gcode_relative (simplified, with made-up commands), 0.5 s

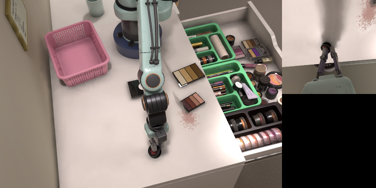R 417 121 43, 1 -1 -100, -50 87 -1, 8. Camera 791 193 799, -57 -15 -81, -15 99 -8

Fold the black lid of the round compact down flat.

G91 G1 X-0.5 Y1.4 Z-2.8 A0.0 B0.0 C0.0 S12.0
